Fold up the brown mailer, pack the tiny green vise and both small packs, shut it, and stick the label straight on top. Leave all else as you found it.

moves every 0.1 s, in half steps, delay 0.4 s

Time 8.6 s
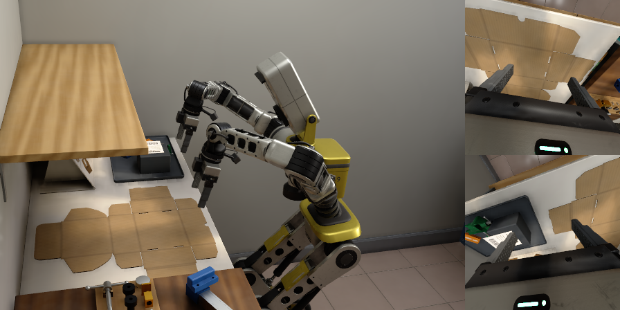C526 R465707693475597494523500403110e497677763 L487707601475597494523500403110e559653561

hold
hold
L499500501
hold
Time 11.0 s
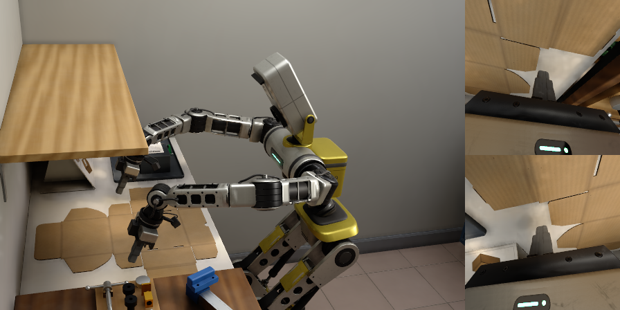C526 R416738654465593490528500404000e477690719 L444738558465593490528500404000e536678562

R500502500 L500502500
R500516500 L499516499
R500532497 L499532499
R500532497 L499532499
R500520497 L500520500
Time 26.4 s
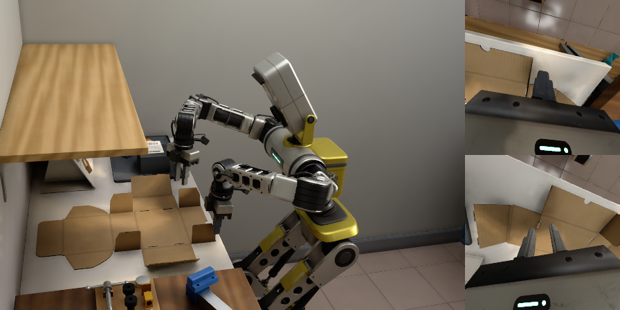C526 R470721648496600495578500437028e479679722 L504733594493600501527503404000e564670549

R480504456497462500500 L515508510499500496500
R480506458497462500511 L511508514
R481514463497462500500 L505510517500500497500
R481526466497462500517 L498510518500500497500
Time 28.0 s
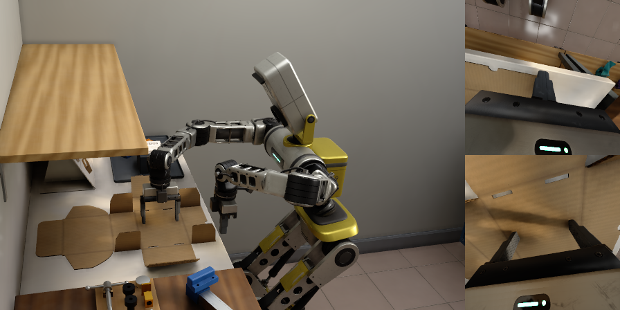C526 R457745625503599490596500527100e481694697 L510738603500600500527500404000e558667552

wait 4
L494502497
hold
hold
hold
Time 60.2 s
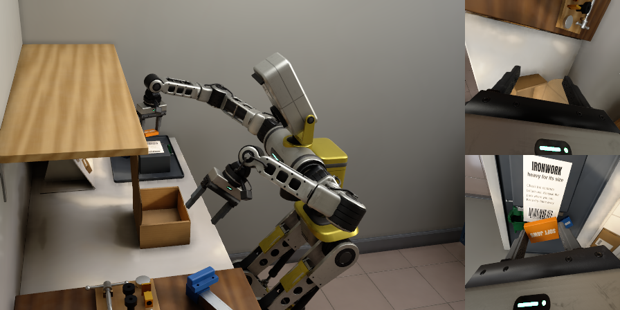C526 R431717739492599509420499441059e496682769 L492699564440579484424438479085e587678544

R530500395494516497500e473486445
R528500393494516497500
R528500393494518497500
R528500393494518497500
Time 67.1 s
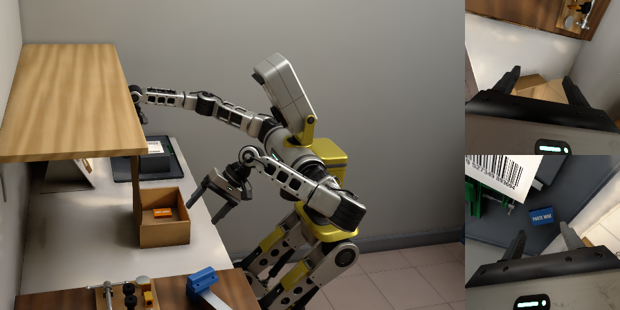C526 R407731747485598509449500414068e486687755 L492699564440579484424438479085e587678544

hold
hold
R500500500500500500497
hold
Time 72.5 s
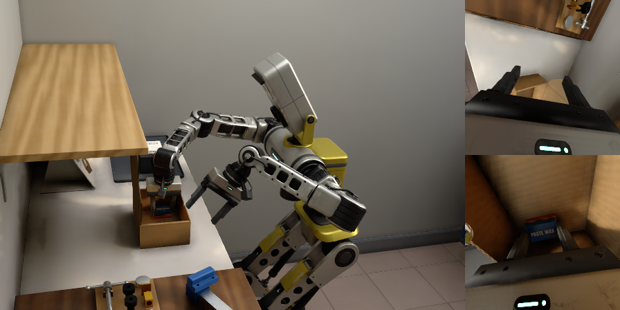C526 R457742636496598517403500475054e483684694 L492699564440579484424438479085e587678544

hold
hold
hold
R500498500
R501488499
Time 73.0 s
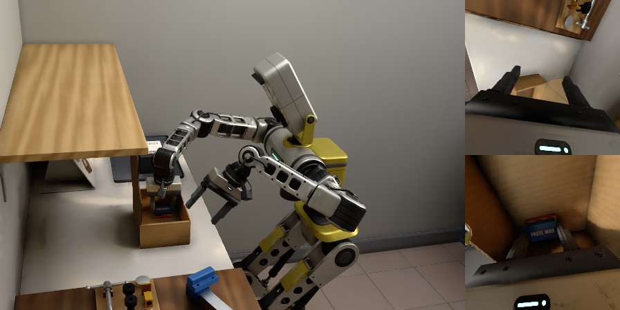C526 R457742636496598517403500475056e483684694 L492699564440579484424438479085e587678544

R502474496
R503452492
R505432487
R505422487
R506424492
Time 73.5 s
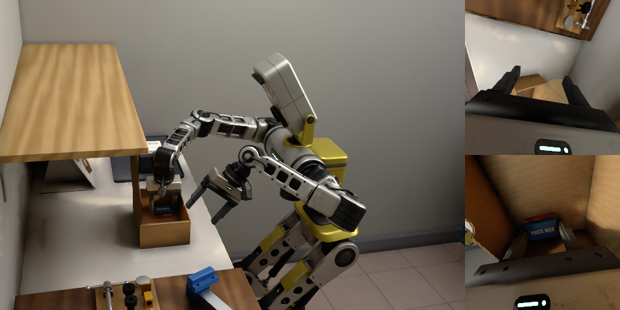C526 R458740636496598517403500475063e483683694 L492699564440579484424438479085e587678544

R509430519497498500500e504460524
R511440553496498498500e488458566
R498462585494500497500e476472600
R487486600493498496500e473490617
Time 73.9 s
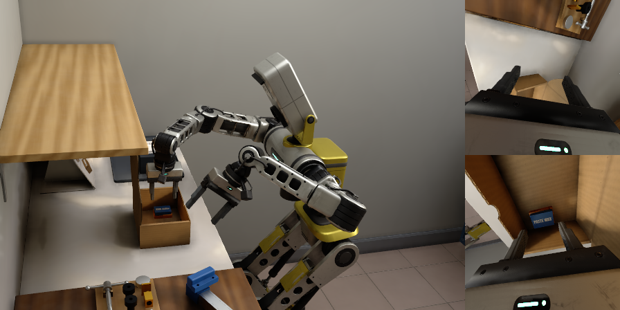C526 R458725633496598517403500475063e486678691 L492699564440579484424438479085e587678544

R480498607492498497500e478500622
R481500608492498497500e488506619
R481498608493496496500e498510615
R480498607493496496500e507512609
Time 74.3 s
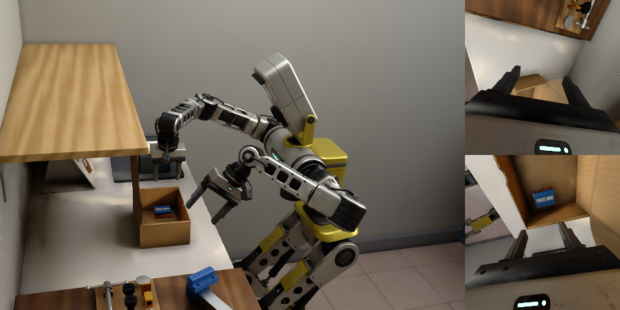C526 R459715646496599514404500473063e485670703 L492699564440579485424438479085e587678544

R480498607492498497500
R480498607493498496500
R480498607494498497500
R480498607494498497503
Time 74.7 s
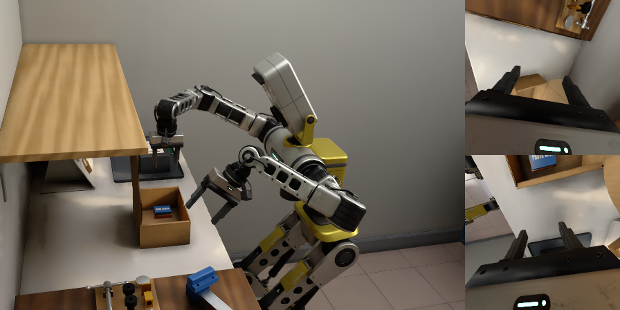C526 R456715666498600508404500471063e482671729 L492699564440579485424438479085e587678544

R481498608492496497500
R480498607492496497500e538516572
R480500607493498496500
R480498607494498497500
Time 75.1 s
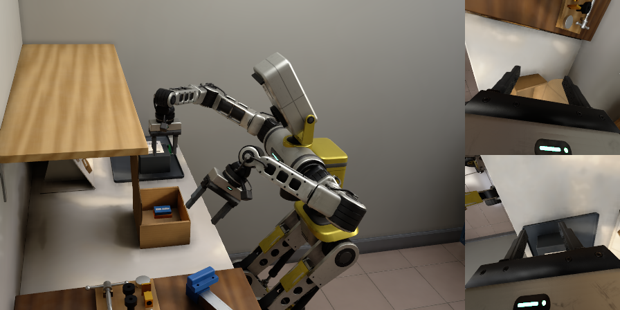C526 R452714693500600501405500469063e486675750 L492699564440579485424438479085e587678544

R479498608493498498500
R480498607492498497500
R480500607492496497500
R481506606494496497500
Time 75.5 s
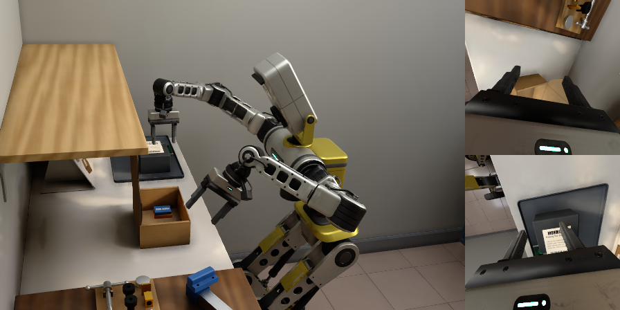C526 R448714716503600495406501467066e495680766 L492699564440579485424438479085e587678544

R483522601494498497500
R485538594493498498500
R488538572e519510518
R493528545497498500500
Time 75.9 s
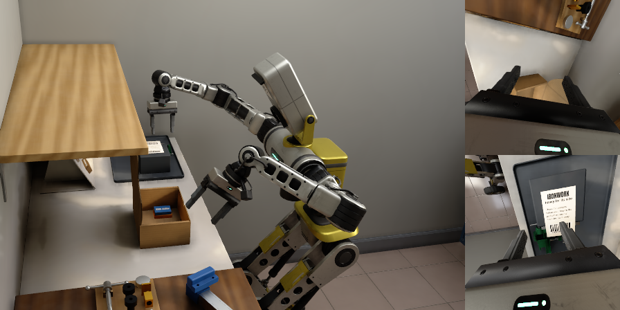C526 R444713737504599489406500465066e501684775 L492699564440579484424438479085e587678544

R497512520
R498506507
hold
hold
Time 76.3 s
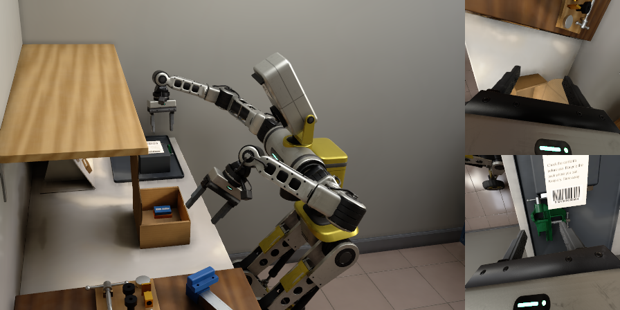C526 R442720756506599484407500464066e506688779 L492699564440579484424438479085e587678544

R500530497
R499562499
R499576501500502500500
R500572500
R501556499
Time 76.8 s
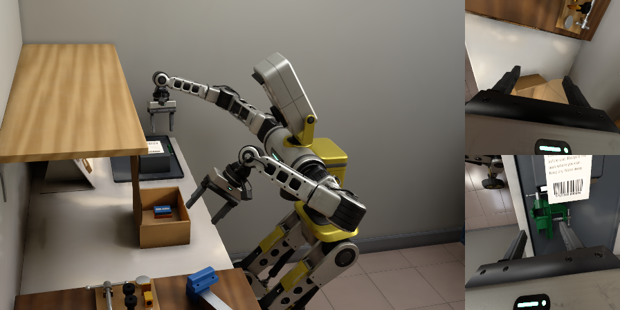C526 R441722759506598483407500463066e506688780 L492699564440579484424438479085e587678544

R500536500
R500516500
hold
hold
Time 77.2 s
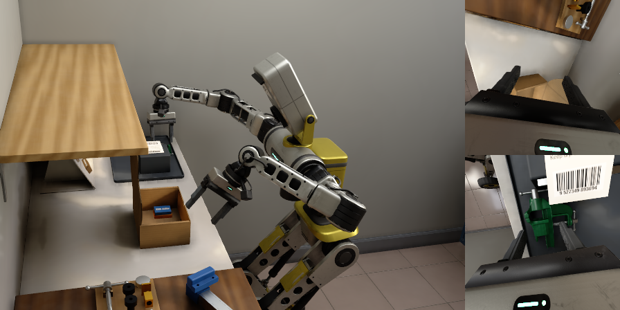C526 R441736759506598484407500464066e508692782 L492699564440579484424438479085e587678544

R500498500500500500492
hold
R500500500500500500492
R500500500500500500492
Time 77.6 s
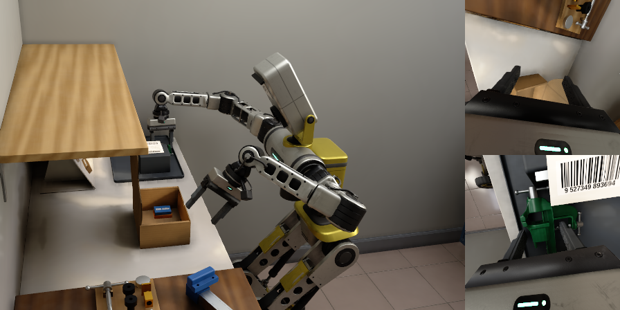C526 R441741759506598484407500464066e508694782 L492699564440579484424438479085e587678544

R500500500500500500492
R500500500500500500492
hold
hold
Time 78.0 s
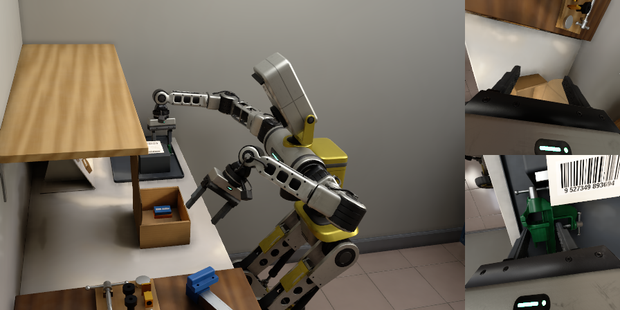C526 R441741759506598483407499464050e508694782 L492699564440579484424438479085e587678544

R500502500500500500492
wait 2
R505468528
R511434555
R510402548
R506390521
R505398482500500500500e485466484
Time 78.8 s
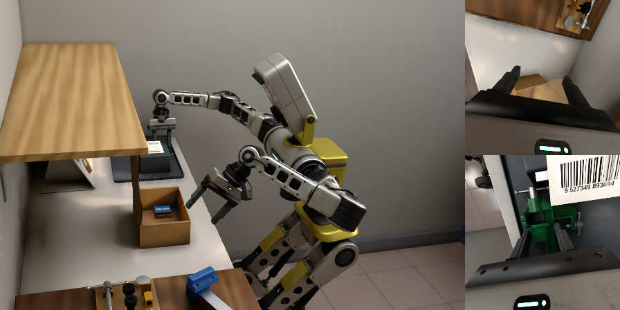C526 R441741759506598483407500464047e508694782 L492699564440579484424438479085e587678544

R507418449e484468483
R511452418e490480487
R514482399
R517494390
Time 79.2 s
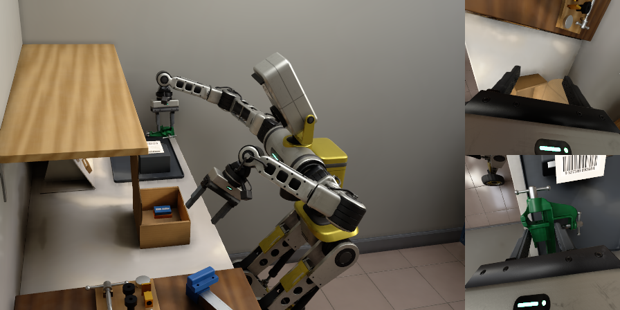C526 R443724768506598484407500464047e509691782 L492699564440579484424438479085e587678544

R516496389
R516496389
R516496389
R516496389497502500500e471482467
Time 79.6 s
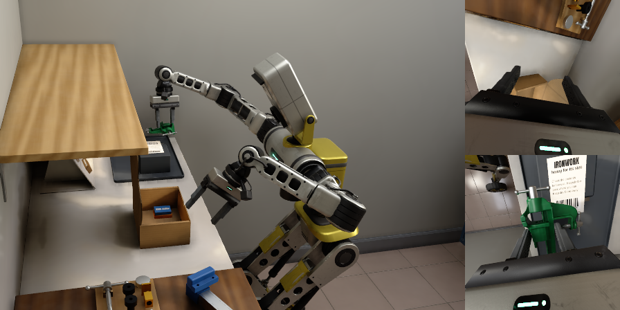C526 R446713749506599485407500464047e506686779 L492699564440579484424438479085e587678544

R517496387e469480461
R516496389e467478454
R514496390 Le503494503
R514496390
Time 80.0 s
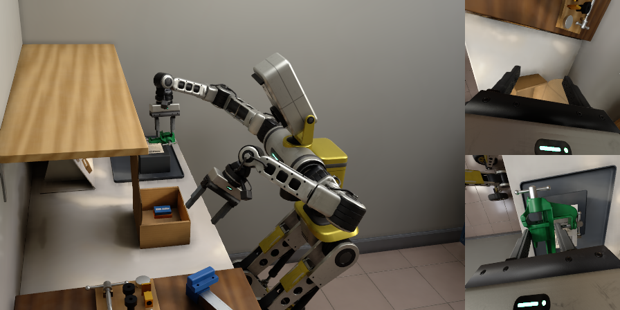C526 R449713725506599484407500464047e501685775 L492699564440579484424438479085e587678544

R516496392
R517496390
R517496390500502500500
R514496390
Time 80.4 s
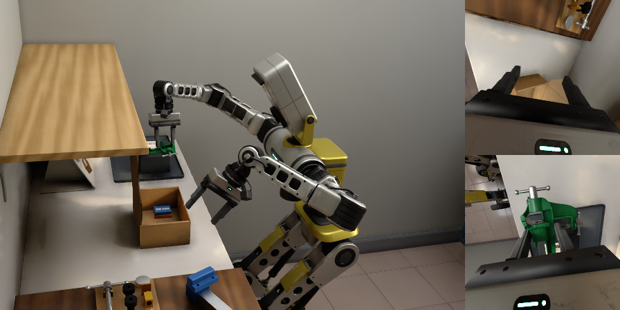C526 R451713701506599484406500465047e494680765 L492699564440579484424438479085e587677544

R514496390e480482417
R516498392e484482413
R517496393e490488413
R516498392e494492406
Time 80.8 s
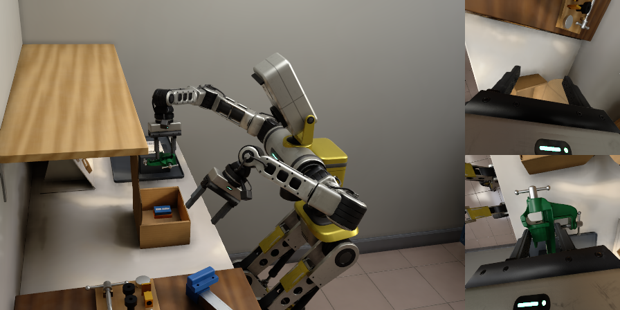C526 R454713680506599484406500465047e486677750 L492699564440579484424438479085e588677544

R517500390e501492402
R519502392
R519502392
R519500392
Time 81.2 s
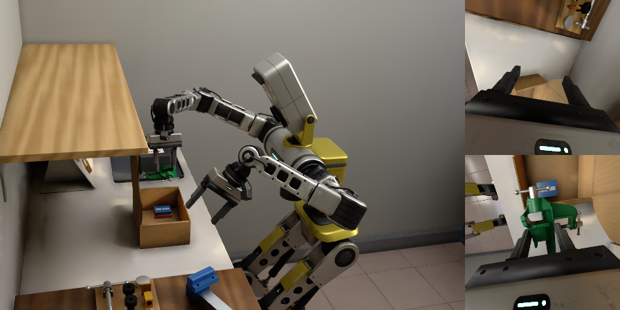C526 R457714654506599484406501466047e481674730 L492699564440579484424438479085e588677544

R518500397
R515500420
R509500448
R502498476
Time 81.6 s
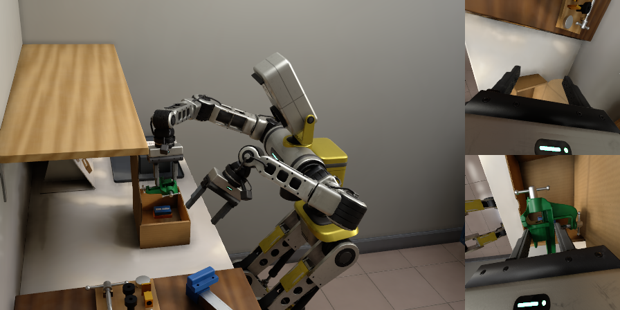C526 R460715633506599485406501466047e482673708 L492699564440579484424438479085e588677544

hold
hold
hold
R499538501e490512512
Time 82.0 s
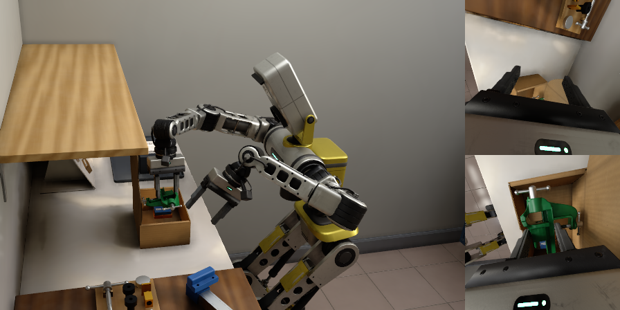C526 R464716614506599484406501466047e488675689 L492699564440579484424438479085e588677544

R499582501e480534519
R499604501e478546521
R500594500e484542515
R501566501
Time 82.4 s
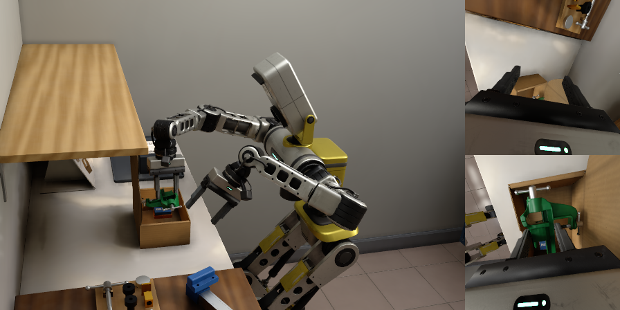C526 R463716614506599484406500466047e489675688 L492699564440579484424438479085e588677544

R501536501
R500512500
hold
R500498500
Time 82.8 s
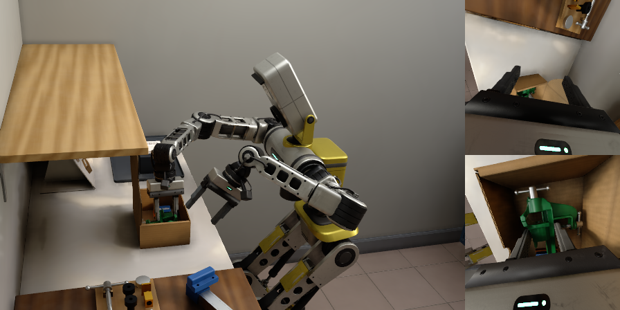C526 R463736614506599484406500466047e485684691 L492699564440579484424438479085e588677544

hold
R500500500499500501516
hold
hold
hold
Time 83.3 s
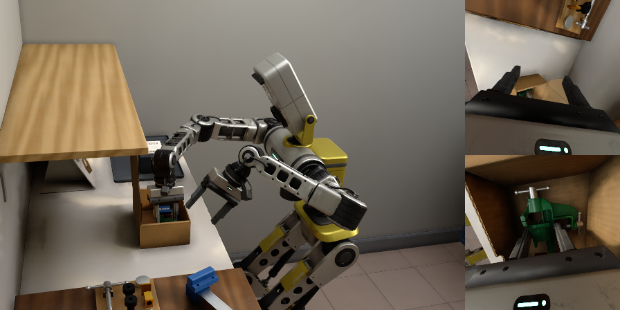C526 R463741614506599484406500466047e484686691 L492699564440579484424438479085e588677544

hold
R500490503
R498474504 L499498501
R497452508 L490492510
R495434510 L481488521499500501500
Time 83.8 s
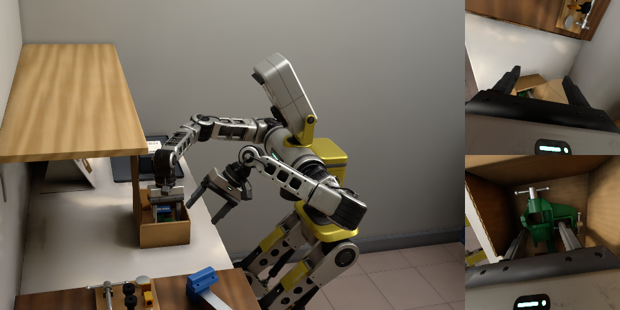C526 R463741614506598483406500466063e484686692 L492699564440579484424438479085e588677544

R495426513 L477484525
R498424513 L477482525500500503500
R505418523501496501500e508454514 L475484523500500503500
R510418531501488507500e506448527 L475484523498500504500
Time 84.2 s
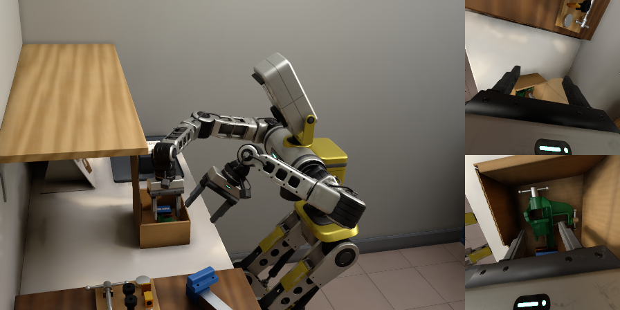C526 R463735615506598483406500466063e484684693 L491698565440579484424438479085e587676544

R505438534500478511500 L475482526
R495462530501472516503 L477484525500500503500
R488478528501468518500 L475484523500500503500
R487484527501466518500 L475484523
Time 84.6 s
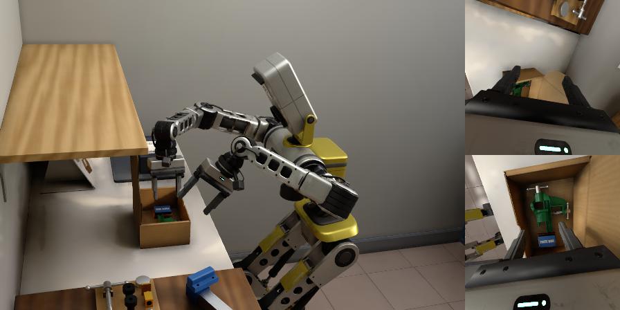C526 R463716620505599484407499464063e485676694 L485695571439577484425437480085e581670546

R485486525501468518500 L475484526500502503500
R484488524501468518500 L475484523498502504500
R485488525501468518500 L477482522498500504500
R485488525501468518503 L477482525
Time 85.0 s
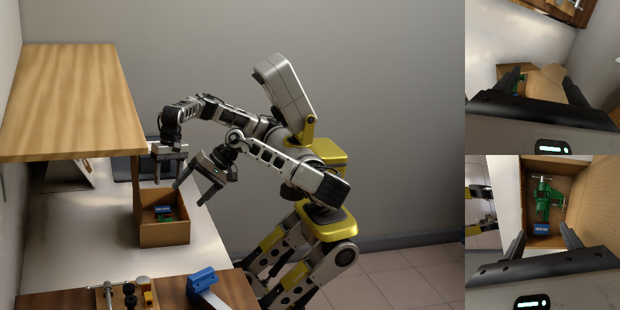C526 R463709625497599484416489447066e485669701 L481691576437576483427435480085e576665549

R485488525501466518500 L475484526500500503500e478476521
R484488524501466518500e499492537 L475484523500500503503
R485488525501468518500e499492537 L475484523498500504500
R485488525501468518500e498496538 L475484523
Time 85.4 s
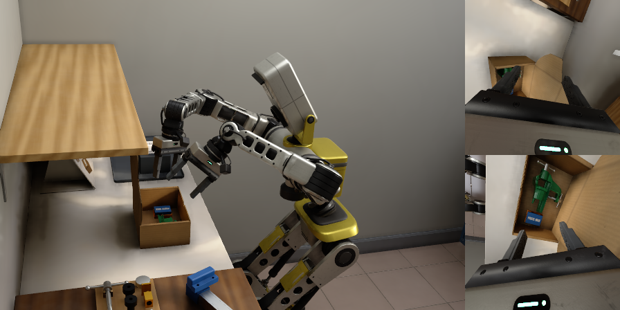C526 R459705632486598483436478426066e484668708 L475687582435574483428433481085e571661552

R485488525501468518500e498500538 L475484523500500503500
R485488525501468518503e498502538 L477482525500500503500
R485488525500468517500e499504540 L477484525
R484488524500468517500 L477484525498500504500
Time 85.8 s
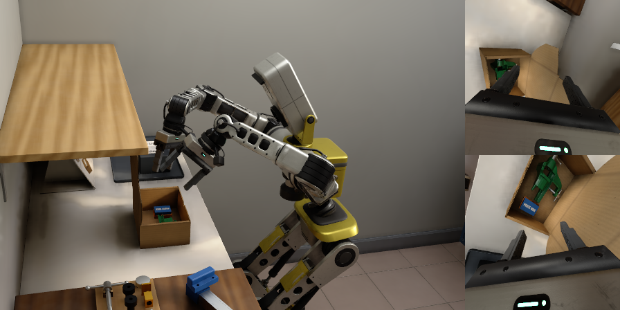C526 R456703637477595479460471413069e484667716 L470684587434573483430431481088e566656556

R484488524501466518500 L475484523
R485488525501466518500 L475482523
R485490525501468518500 L475484523500500503500
R485490525501468518503 L477484525498500504500
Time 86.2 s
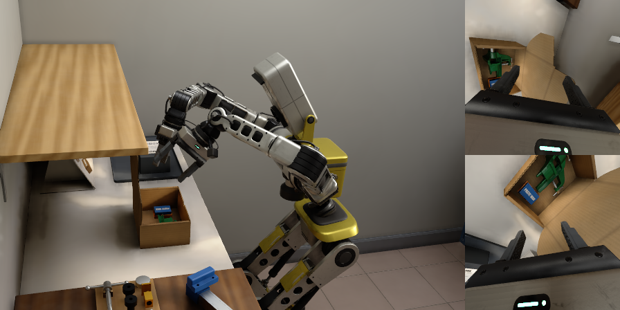C526 R453701642471592474483468407072e484667725 L466681592433572482431431481088e561653561

R485488525501468518500 L477484525
R485488525501468518500 L475484523500500503500
R485488525501468518500 L475484523500500503500
R485488525501468518500 L475484523498500504500
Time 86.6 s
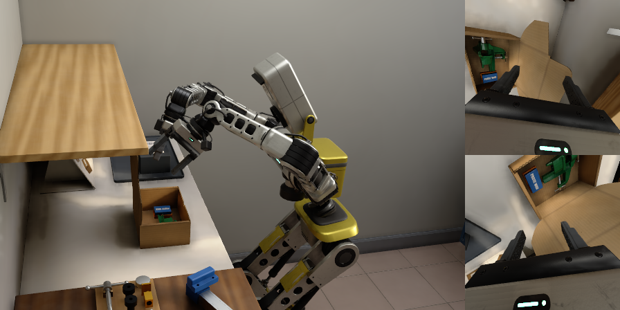C526 R449698648465587466514469406072e484669734 L460677598431570482432429481088e556651565

R485488525501468518500e507510537 L477484525e482486528
R484490524502468517503 L478484523
R488490519501474513500 L481486518500500503500
R493496513500484508500 L487492512
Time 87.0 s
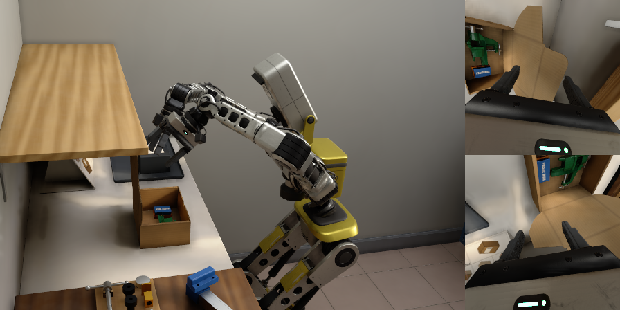C526 R447695653463583459538473411075e484672742 L455674602430569482434427482088e551649570

R496496504500492506500
hold
R500500500
hold
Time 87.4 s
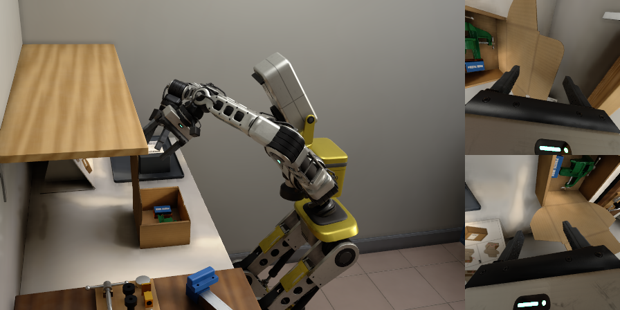C526 R444693658463579450561480423078e486675749 L450670608428567481435426482088e547647576

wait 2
R487502495500488506500 L469526491500500497500
R476502492501476513500 L440552483502500493497
R468506489501472516500 L423566479503498489500
R471502489500470517500 L433558481503498492478
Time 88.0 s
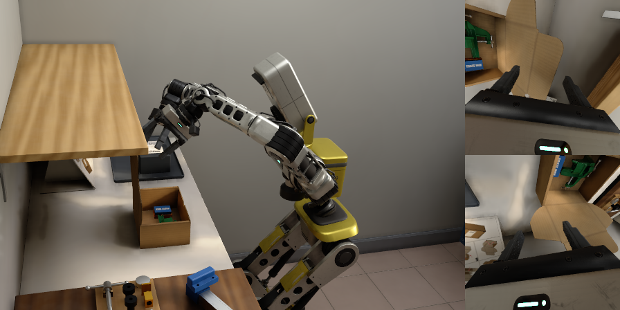C526 R443693659463578450563481424078e486676750 L450670608428567481435426482088e547646577

R472502491500470517500 L468542492e474518511
R472502491501470516500 L500524500499500501497e504500496
R472502491501472516500 L511506503495500515500e522490485
R472502491500474514500 L510504502492500527493
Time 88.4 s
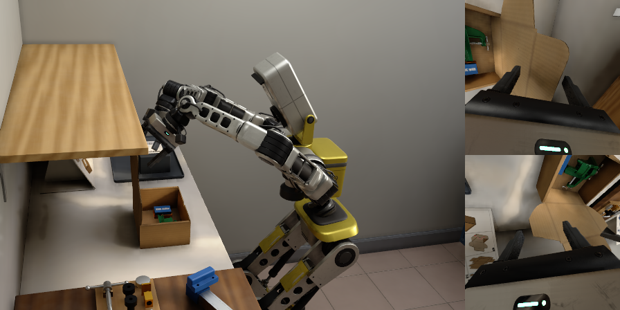C526 R440693658464576446572485432078e485678749 L441677606431570482433429481085e538652579

R482502495498484510500 L510504502491500534500
L510510502489500535490
R499502499 L510512502489500535491
L508520500489500532490
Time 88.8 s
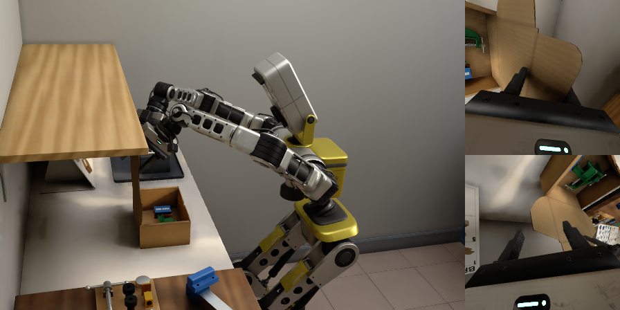C526 R433694655469572438588497452078e483682747 L436684604430569481434427481060e537653579

R499502499501500499500 L507520502491500534490
L507518502491500534484e496512490
L506514500489500535500e490516493
L506514500489500535491e483524491
